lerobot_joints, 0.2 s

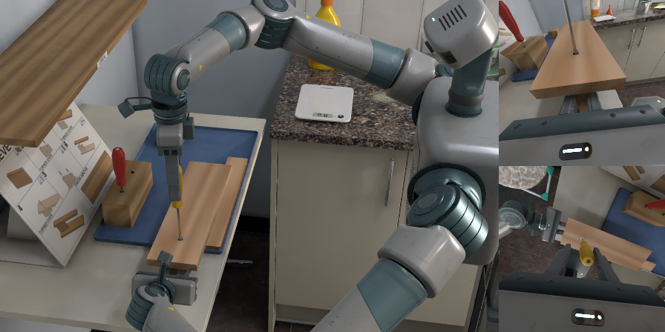R joints 111 0 -97 74 -68 90 57, 610 101 255, 0 -1 -100, 25 -97 1, 56. L joints 49 46 -61 93 -57 52 -71, 609 103 30, 3 -91 -41, -100 -4 0, 18. Torso joints 740. Base. Camera 201 1258 1136, 17 -81 -56, -98 -21 0
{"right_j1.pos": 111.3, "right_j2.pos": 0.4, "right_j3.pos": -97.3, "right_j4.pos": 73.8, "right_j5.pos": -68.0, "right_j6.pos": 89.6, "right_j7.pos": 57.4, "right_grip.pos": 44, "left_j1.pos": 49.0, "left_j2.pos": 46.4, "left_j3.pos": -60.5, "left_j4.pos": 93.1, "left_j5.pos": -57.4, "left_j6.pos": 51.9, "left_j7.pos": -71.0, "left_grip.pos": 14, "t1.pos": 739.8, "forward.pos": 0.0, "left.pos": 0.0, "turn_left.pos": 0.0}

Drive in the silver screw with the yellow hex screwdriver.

{"right_j1.pos": 109.0, "right_j2.pos": 0.4, "right_j3.pos": -93.6, "right_j4.pos": 73.4, "right_j5.pos": -71.3, "right_j6.pos": 92.8, "right_j7.pos": 22.3, "right_grip.pos": 44, "left_j1.pos": 49.2, "left_j2.pos": 46.4, "left_j3.pos": -60.9, "left_j4.pos": 93.3, "left_j5.pos": -58.1, "left_j6.pos": 51.6, "left_j7.pos": -70.3, "left_grip.pos": 0, "t1.pos": 739.7, "forward.pos": 0.0, "left.pos": 0.2, "turn_left.pos": 0.0}
